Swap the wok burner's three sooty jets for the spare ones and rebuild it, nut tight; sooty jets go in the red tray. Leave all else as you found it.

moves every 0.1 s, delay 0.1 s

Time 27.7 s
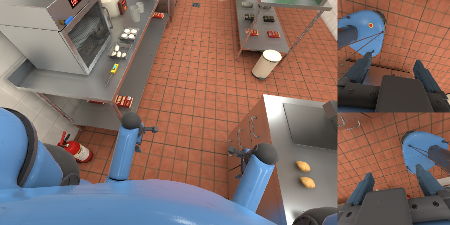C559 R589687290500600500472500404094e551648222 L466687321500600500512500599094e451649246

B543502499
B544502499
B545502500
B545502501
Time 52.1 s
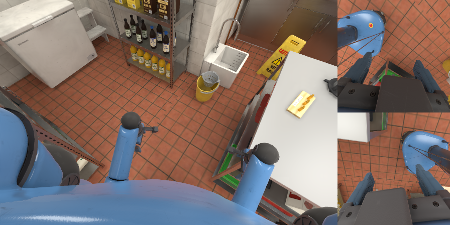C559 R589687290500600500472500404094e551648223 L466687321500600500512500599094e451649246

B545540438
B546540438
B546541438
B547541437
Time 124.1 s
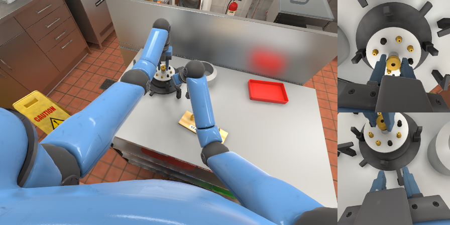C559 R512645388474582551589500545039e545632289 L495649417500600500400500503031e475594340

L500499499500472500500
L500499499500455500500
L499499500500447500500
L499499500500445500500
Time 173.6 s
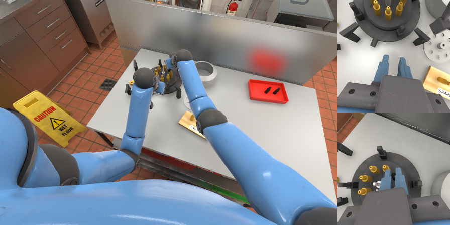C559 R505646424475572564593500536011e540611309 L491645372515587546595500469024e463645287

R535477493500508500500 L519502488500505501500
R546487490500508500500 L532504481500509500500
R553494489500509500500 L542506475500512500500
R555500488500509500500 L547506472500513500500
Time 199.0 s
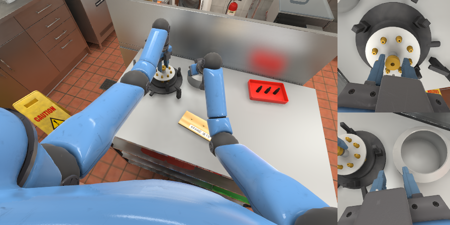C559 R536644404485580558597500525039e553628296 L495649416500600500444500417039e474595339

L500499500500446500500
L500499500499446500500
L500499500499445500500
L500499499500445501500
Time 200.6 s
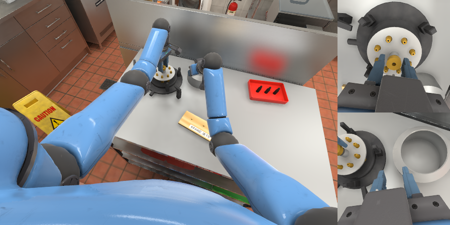C559 R536644404485580558597500525039e553628296 L495649416500600500539500592039e475595339

L500500500500445500500
L500499500500445500500
L500499500500446500500
L500500500500446500500
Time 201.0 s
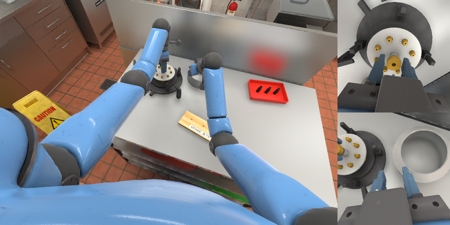C559 R536644404485580558597500525039e553628296 L495649416500600500458500591039e474595339

L500500500500445500500
L500499499500449500500
L500499499500469500500
hold
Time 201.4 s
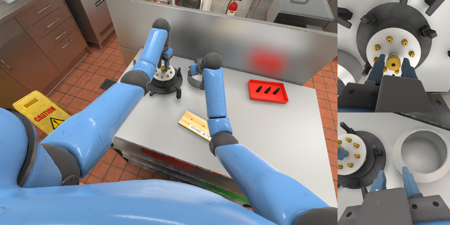C559 R536644404485580558597500525039e553628296 L495649416500600500410500543039e474595339

hold
L500500500500500500500
hold
L500499500500500500481
L500499500500501500500
L500500499500502500500
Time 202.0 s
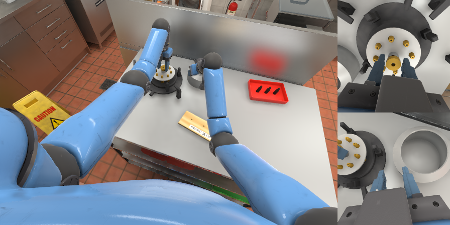C559 R536644404485580558597500525039e553628296 L495649417500600500410500543039e474595339

L500500499500505500500
L500500500500511500500
L500499500500528500500
L500499500500545500500
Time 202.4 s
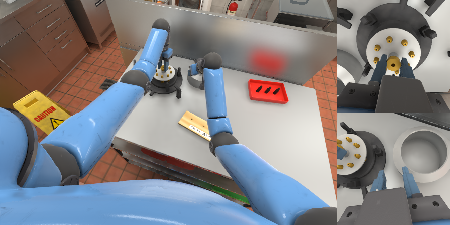C559 R536644404485580558597500525039e553628296 L495649417500600500421500562031e475595340

L500499500500553500500
L500499500500554500500
L501499499500554499500
L501499499500555499500
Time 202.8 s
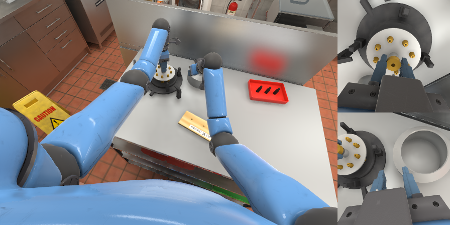C559 R536644404485580558597500525039e553628296 L495649417500600500491500600031e474595339

L501499499500555500500
L501499498500555500500
L501499498500554499500
L501499498500554499500
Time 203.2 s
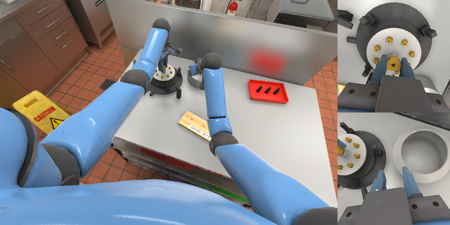C559 R536645404485580558597500525039e553628296 L495649417500600500568500573031e475595339

L500499497500555499500
L500499497500555499500
L500499497500555500500
L500499497500555500500
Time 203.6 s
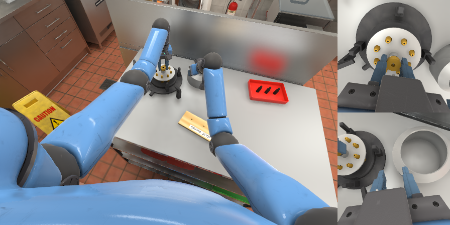C559 R536645404485580558597500525039e553628296 L495649417500600500600500499031e474595339

L500499497500554500500
L499499497500554500500
L499499497499554500500
L499499497499555500500
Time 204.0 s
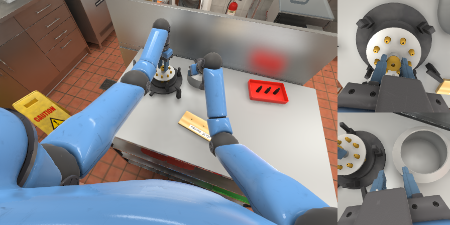C559 R536645404485580558597500525039e553628296 L495649417500600500566500425031e474595339

L498499497500555500500
L498499498500554500500
L498499498500554500500
L498499498500554500500
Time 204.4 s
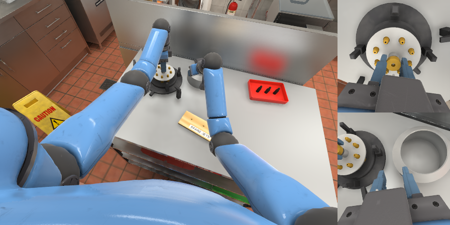C559 R536644404485580558597500525039e553628296 L495649417501600500489500401031e474595339

L498499499500555500500
L498499499500555500500
L498499499500554500500
L498499499500554500500
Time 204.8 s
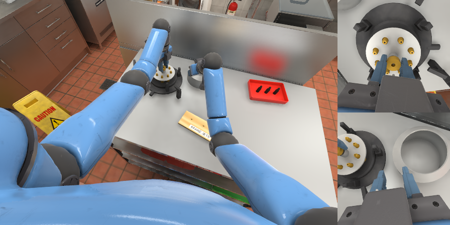C559 R536644404485580558597500525039e553628296 L495649416500600500419500441031e474595339

L498499500500555500500
L498499500500551500500
L499499500501531500500
L499499500500510500500
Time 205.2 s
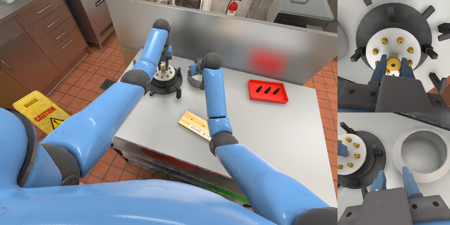C559 R536644404485580558597500525039e553628296 L495649416500600500400500506031e474595339

hold
hold
L499499500501499500510
L499499500500498500508
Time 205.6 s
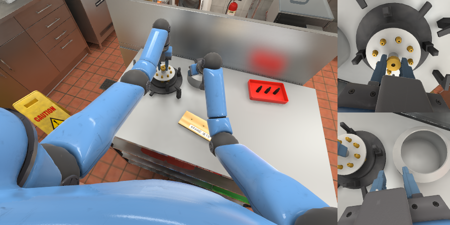C559 R536644404485580558597500525039e553628296 L495649416500600500400500507031e474595339

L499499500500496500500
L499499500500489500500
L500500500500471500500
L501500500500455500500
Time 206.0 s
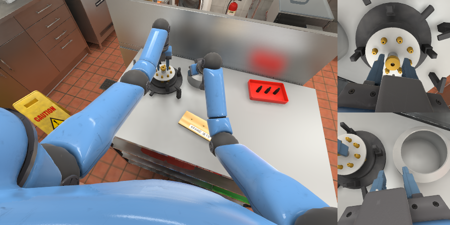C559 R536644404485580558597500525039e553628296 L495649417500600500401500484039e475595340

L501500499500447500500
L500500499500446500500
L500500499500446500500
L500499500500445500500
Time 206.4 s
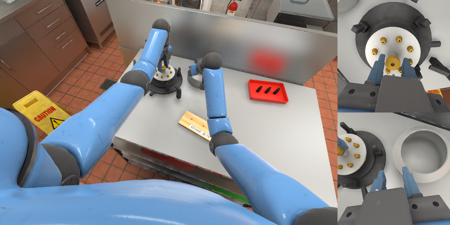C559 R536644404485580558597500525039e553628296 L495649416500600500444500417039e474596339

L500499500500445500500
L500499500499446500500
L500500499499446500500
L500500500500445501500
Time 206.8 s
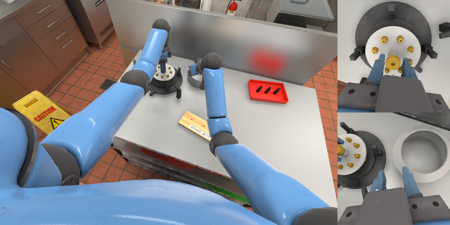C559 R536644404485580558597500525039e553628296 L495649417501600500524500403039e474595339

L500500499500445501500
L500499499500446500500
L500500499500446500500
L500499500500446500500
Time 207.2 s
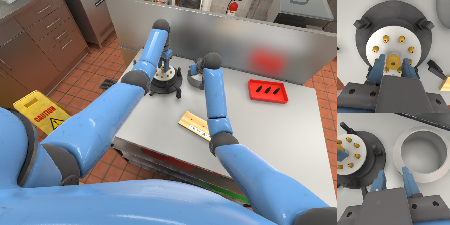C559 R536644404485580558597500525039e553628296 L495649416500600500588500453039e475596339

L500499500500445500500
L500499500500445500500
L500500500500446500500
L500500500500446500500
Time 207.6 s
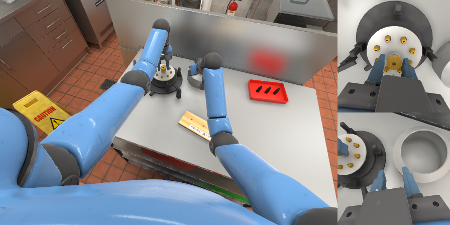C559 R536644404485580558597500525039e553628296 L495649416500600500594500533039e475595339

L500499500500445500500
L500499500500445500500
L500500499500446500500
L500500499500446500500
